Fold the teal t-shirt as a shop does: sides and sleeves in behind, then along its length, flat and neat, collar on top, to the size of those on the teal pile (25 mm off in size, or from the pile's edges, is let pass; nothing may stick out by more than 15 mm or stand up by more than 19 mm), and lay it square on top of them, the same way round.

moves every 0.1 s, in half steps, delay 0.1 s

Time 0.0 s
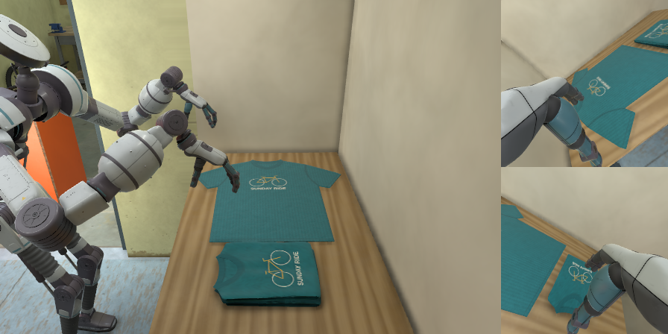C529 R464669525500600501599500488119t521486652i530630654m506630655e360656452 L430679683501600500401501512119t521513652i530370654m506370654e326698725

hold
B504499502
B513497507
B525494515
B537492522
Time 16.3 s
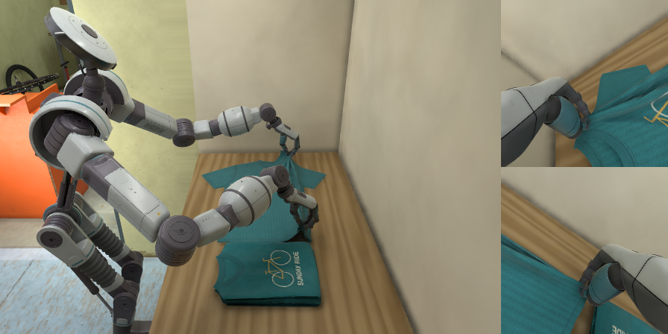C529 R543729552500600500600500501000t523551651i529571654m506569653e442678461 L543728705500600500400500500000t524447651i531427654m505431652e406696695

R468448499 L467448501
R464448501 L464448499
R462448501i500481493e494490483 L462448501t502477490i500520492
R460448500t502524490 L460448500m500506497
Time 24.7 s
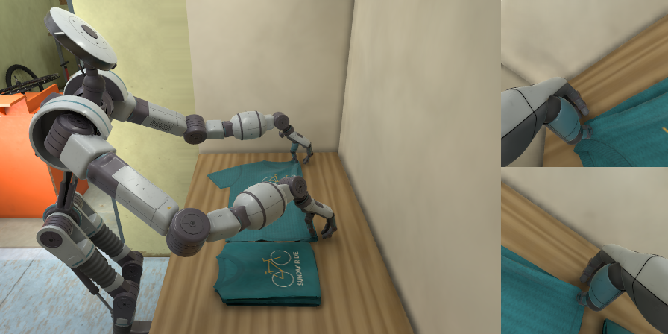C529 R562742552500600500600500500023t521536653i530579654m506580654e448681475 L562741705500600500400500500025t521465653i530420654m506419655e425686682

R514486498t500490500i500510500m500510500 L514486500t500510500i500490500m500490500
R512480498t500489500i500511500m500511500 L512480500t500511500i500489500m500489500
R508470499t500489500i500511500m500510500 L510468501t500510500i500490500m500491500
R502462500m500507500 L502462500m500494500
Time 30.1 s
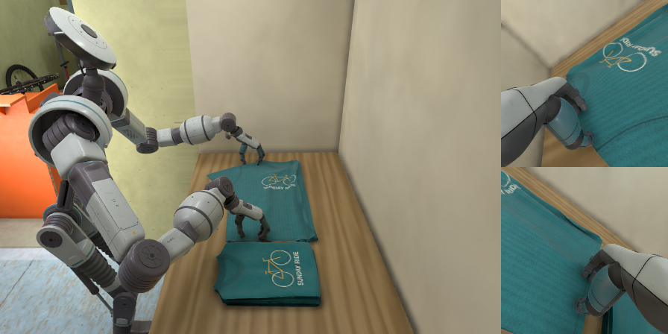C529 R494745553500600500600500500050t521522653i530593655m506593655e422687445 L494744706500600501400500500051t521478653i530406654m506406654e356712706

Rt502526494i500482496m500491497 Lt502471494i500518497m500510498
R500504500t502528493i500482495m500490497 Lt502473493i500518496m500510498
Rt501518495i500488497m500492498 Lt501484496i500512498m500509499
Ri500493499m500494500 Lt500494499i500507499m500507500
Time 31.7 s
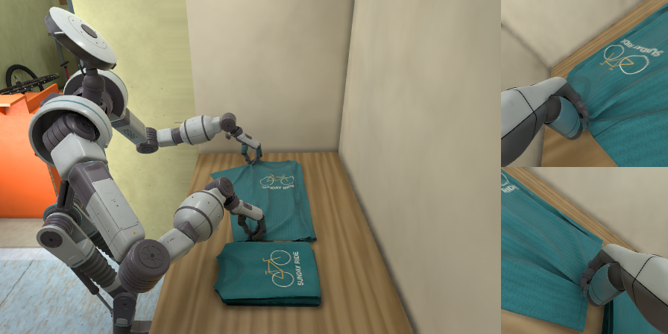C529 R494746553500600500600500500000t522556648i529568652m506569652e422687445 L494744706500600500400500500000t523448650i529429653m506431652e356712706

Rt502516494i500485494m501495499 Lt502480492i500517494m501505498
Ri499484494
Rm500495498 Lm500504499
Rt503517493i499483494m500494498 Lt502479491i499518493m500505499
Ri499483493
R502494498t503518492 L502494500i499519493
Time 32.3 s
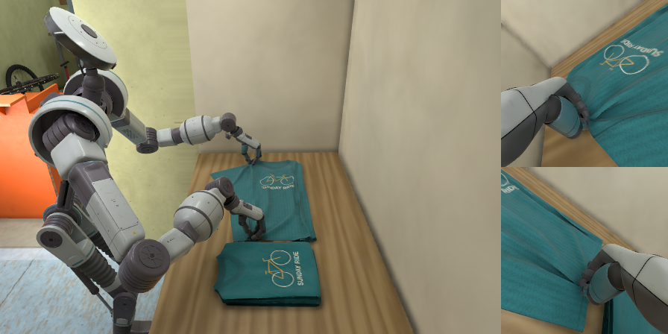C529 R494745553500600500600500500000t522555650i531566654m506567652e422687445 L494744706500600500400500500000t522448650i529429654m506435652e356712706

R504482499t503519492i498483493m500494498 L506482501t502478491m500504498
R507472497 L508472503m500504498
R509466495m500494497 L510466503i500520492
R511464495t503520491i499482492 L512462504t504481492m500503499
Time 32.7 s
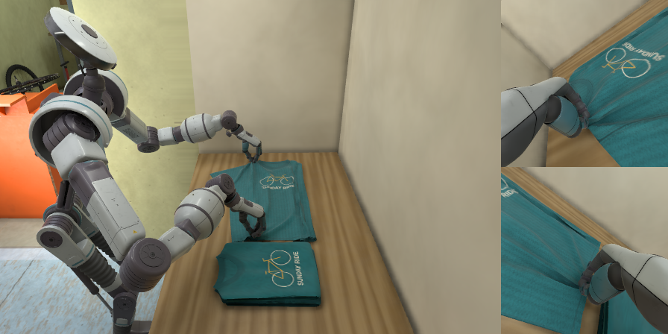C529 R496740552500600500600500500000t522556650i530567654m506566653e423685445 L495739707500600500400500500000t521444650i529428655m506437651e359710707

R512464498i499481492m501494497 L514462502i500521491
R518460499 L516462502
R520458499 L520458503t504480491i500522491
R524458499 L524456503
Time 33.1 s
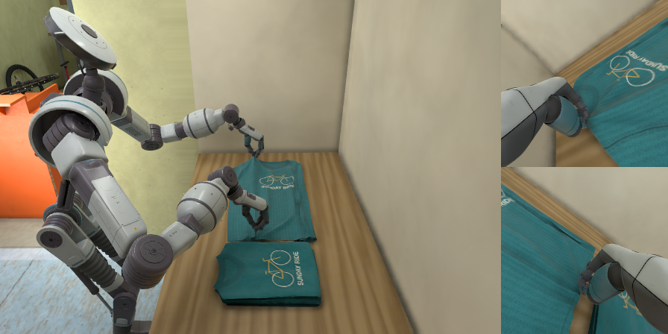C529 R499731552500600500600500500000t522556650i532566654m506563651e426681445 L499730707500600500400500500000t521444650i529428655m506437651e364708709

R526456500 L528456502m501504498
R530454500 L532454501
R536452499 L535454499
R538454499t503516493i497484493m500498499 L538454499
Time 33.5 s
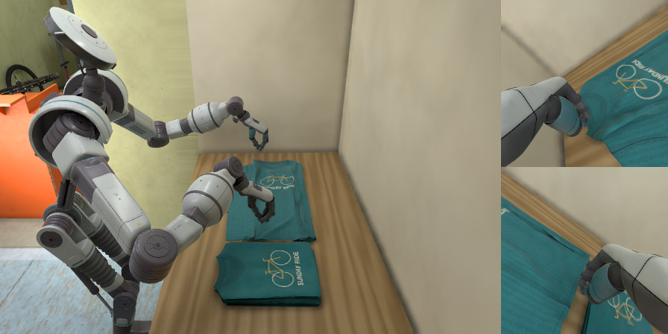C529 R506721552500600500600500500000t522556650i532566654m506563651e430677446 L506720707500600500400500500000t521442649i530432654m507436652e373704709

R540452502t501509497i498489496m500500501 L541454498
R542454502t500501499i499494498m499502501 L543454498
R542454502t500495501i500499500m499504502 L543454498t500510504i500498501m499495503
R542456500t500494501m499504502 L542454500t500507504i500501501m499498503
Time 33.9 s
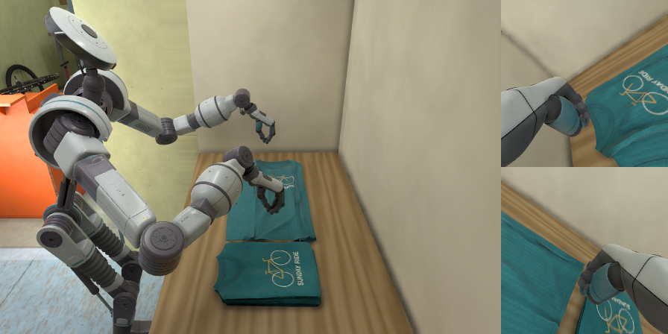C529 R515711552500600500600500500000t521553650i531566655m506565653e436673449 L515710707500600500400500500000t521443650i530432654m506436652e384699708

R542456500t500495501i500501500 L542456500t500506503i500503501m499499503
R544458500t500499500i500499499m500501500 L544458500t500501500i500503499m500499500
R544460500t500493501i500501500m501500500 L544460500t502485495i499511496m500505498
R542464500t500497502i500499501m500497501 L542464500t504474489i499518492m501509495
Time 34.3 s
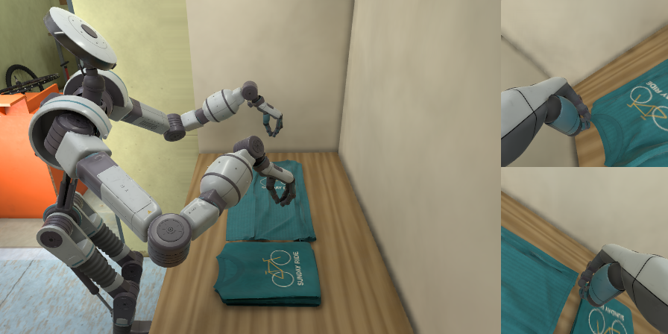C529 R524702552499600500600501500000t521549651i530566654m506568654e441669453 L524700707500600500400500500000t521448652i530434654m506434654e395693706

R526478500t500498502i500499501m500497501 L526478500t504473488i499518492m501509496
Rm500497500 Lt503482493i499513495m501505498
R498500500t501504500 Lt502490496i499508497m500502500
Rt501505500 Lt500498499i500503499m499499501
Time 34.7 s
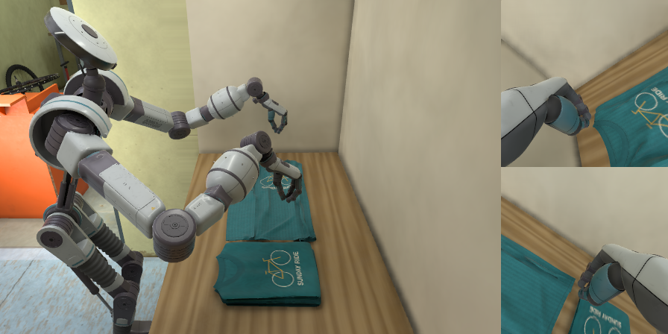C529 R528699552499600500600501500000t521547653i530565655m506565655e443668454 L528698707500600500400500500000t521445652i530434655m506437653e399691706

Rt501506498i499495498m500498499 Lt500503500i501500500m499498501
Rt502516494i499488495m500494497
R498502500t503521491i499484493m501492496 L500502500
R484512502t502514494i499490495m501497498 L484512498t500502500i500499500m500498500
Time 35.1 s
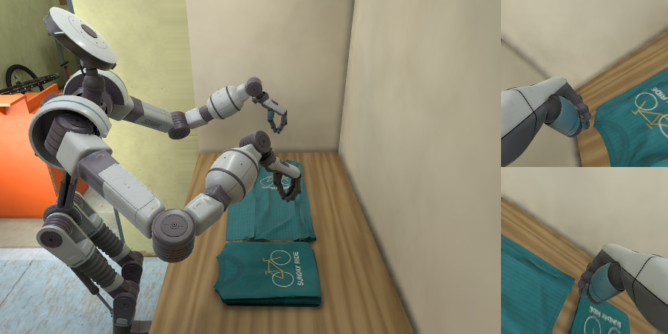C529 R528699552500600500600500500000t521552652i530564654m506561653e442668454 L528698707500600500400500500000t520449652i531433655m505435654e399691706

R465524505t501504498i500498498m500502500 L467524493t500504500i500498500m500497500
R452530507t500493501i500508501m500509502 L457532492t500509500i500493500m500493500
R455530506t500494501i500506501m499507501 L458532494t500505501i499496500m500496500
R459534504t500491501i500508501m500508501 L462536495t500506501i499494500m500495500
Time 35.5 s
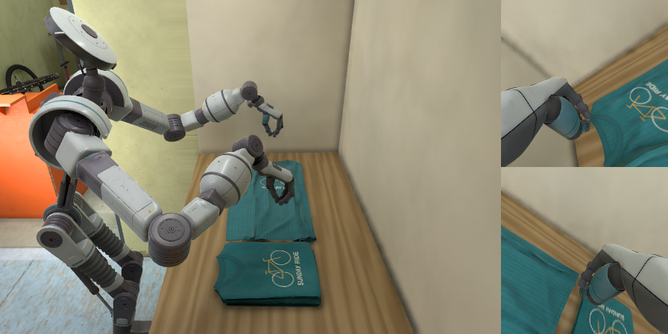C529 R519705553500600500600500500000t521548652i531569655m506568654e439670451 L519704706501600501400501500006t520455652i531429655m505430654e390696707

R461538505t500495501i500503500m500503500 L464538495m500496500
R463538505t500494501i500505500m500505501 L466538495t501506500i500494500m500493500
R463538507t500498501i500502500 L466538495t501502500i500499500m500498500
R465538505t500495500i500505500m500506500 L466540495t501504500i500496500m500496500
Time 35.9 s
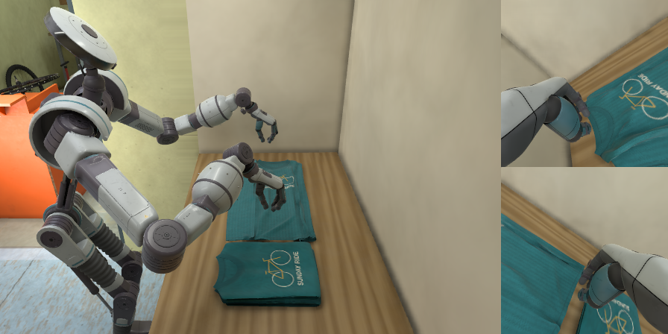C529 R511713554500600500600500500011t521542653i530574655m506573655e435674449 L512712705500600501400500500016t521460653i530424655m505424654e381701708

R467538503t501499500i500501500m500502500 L468538495t501502501i499499500
R467540503t501497500i499503500m500504500 L472540498t500505501i499495500m500494500
R469542504t501499500i499501500m500501500 L474542498t500502500i500499500m501498500
R471542504t500496500i500504500m500505500 L474542498t500504500i500496500m501496500
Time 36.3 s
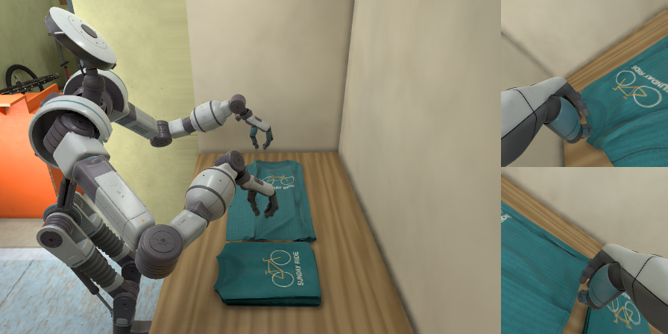C529 R503722555500600500600500500017t521539653i530577655m506577655e432678448 L506721704500600501400500500023t521464653i530421655m505420654e372705708

R473542502t500499500i500501500m500501500 L474542498t500506500i500494500m500494500
R473546502t500496500i500504500m500504500 L476544499t500510500i500490500m500491500
R476546501t500499500i500501500m500501500 L478546499t500511500i500489500m500489500
R478548499t500495500i500504500m500504500 L480546501t500510500i500490500m500491500
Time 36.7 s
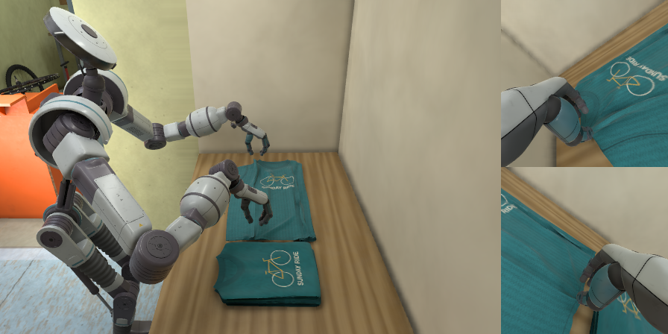C529 R498732556500600500600500500024t521536653i530580655m506580655e428681447 L500731704500600500400500500040t521472653i530412655m506412654e365708708

R480548499t500493500i500507500m500507500 L482546501t500499500i500501500m500501500
R488540500t500490500i500510500m500510500 L488542500t501500500i500501500m500501500
R496530501t500489500i500511500m500511500 L496532499t500498500i500501500m500501500
R500522500t500489500i500511500m500511500 L500524500i500499500m500499500
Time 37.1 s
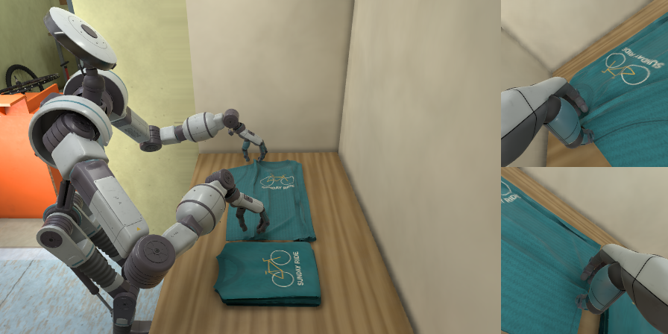C529 R495740556500600500600500500042t521527653i530590655m506590655e425684447 L498739704500600500400500500044t521474653i530410655m506410654e361710707

R500520500t500488500i500511500m500511500 L502520500t500498500i500502500m500501500
R500516500t500488500i500511500m500511500e490512501 L500516500i500502500m500501500
R500514500t500490500i500509500m500509500e492510501 L500512500t501490499i500506499m500503500
R500510500 L500508500t500498500i500502500m500502500
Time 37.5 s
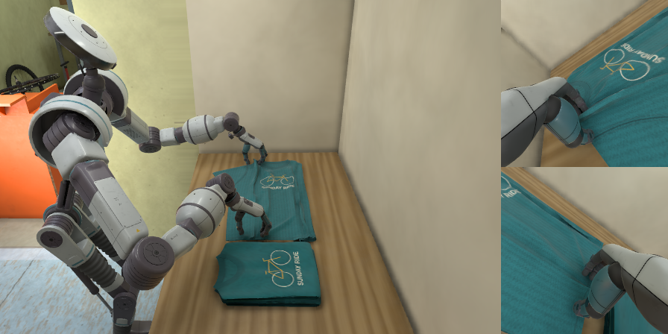C529 R495744556500600500600500500069t521513653i530603655m506603655e424686447 L498743704500600500400500500040t522471653i530412655m506411654e360711706

R500508500 L500508500t500498500i500503500m500504500
R500508500 L500508500t500494499i500505500
R500508498 L500506500t501485497i500511498m500505499
R500508498 L500506500t501481495i500512497m500505498
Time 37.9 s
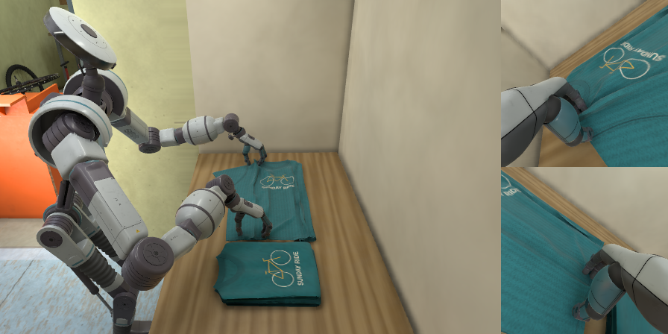C529 R495745556500600500600500500073t521511653i530604655m506604654e424687448 L498744704500600500400500500027t522464652i530418654m506415654e360711705

Ri500501500 Lt501489497i500508498m500505499
Rm500502500 Lt500499500i500502500m500502500
Ri500502499 Lt499506502i500498501m500500501
Lt499507502i500497501
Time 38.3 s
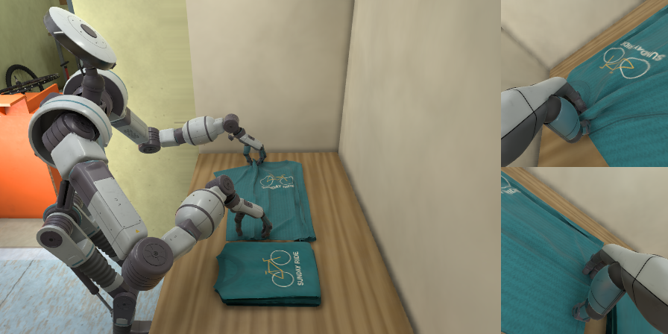C529 R495745556501600500600499500074t521510653i530604655m506605654e424687447 L498744704500600500400500500013t522455650i530425653m506419653e360712705

Ri500502500m500502501 Lt499506502i500497501
Lt500505502i500497501
Rm500502501 Li500497501m500499501
Lt500503501
hold
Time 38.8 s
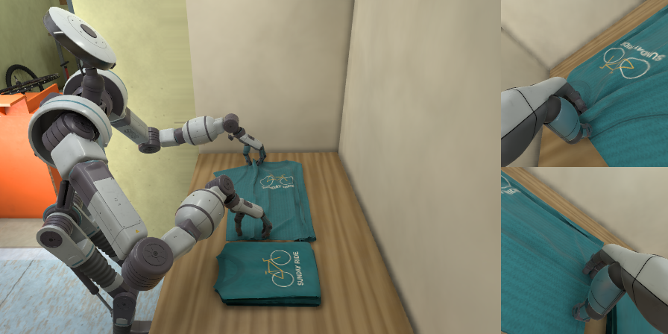C529 R495745556501600500600499500075t521510653i530605655m506605654e424687447 L498744704500600500400500500021t522462653i530422654m506418654e360712705

Rm500503501
Rt500503500i500497500m500498500
Rt501508500i500495500 L500506500i500498501
Rt501519499i500488500m500494500
Rt502529496i500481498m500490499 Lt500502501
Rt502529494i500479497m500487498
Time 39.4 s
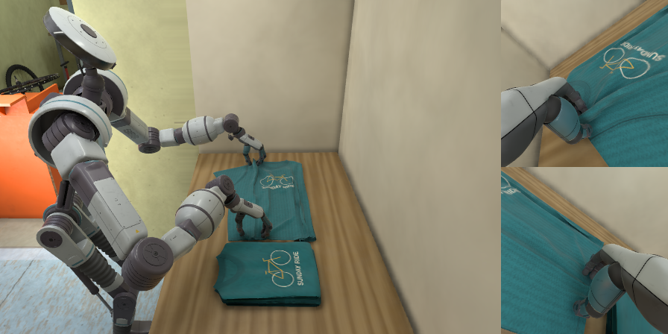C529 R495745556501600500600499500050t522527652i530596654m506600654e424687447 L498744704501600501400501500022t522462653i530422654m506418654e360712705

Rt502522495i500482497m500487498
Rt500508499m500490500
Rt499497502i500497501 Li500499500m500500501
Rt499493503i500501501
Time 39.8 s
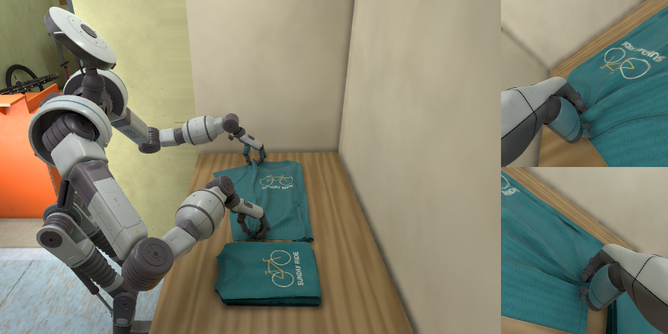C529 R495745555500600500600500500017t523545649i530580652m506586653e424687447 L498744704500600501400500500022t521462653i530422654m506418654e360712705

Rt499492503i500503502m500500501 Lt500501500
Rt499489503i500507502m500503502
Rt499487503i500509502m500504502
R500506500t499488501i500509501m500504501
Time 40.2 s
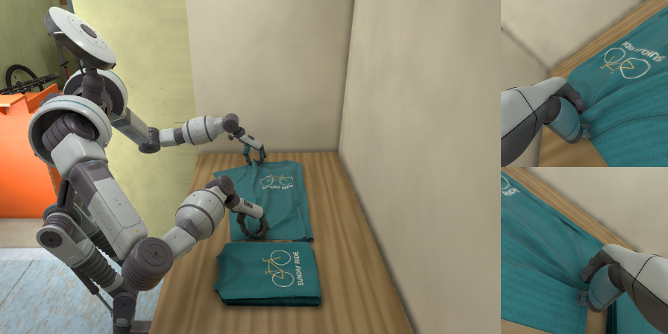C529 R495745556500600500600500500031t522533653i530583654m506587654e424687447 L498744704501600501400501500022t522462653i530421654m506419654e360712705

Ri500508501m500504501
Rt500495500i500507501m500504501
Ri500506501m500504501
Rt500502501i500502501m500501501
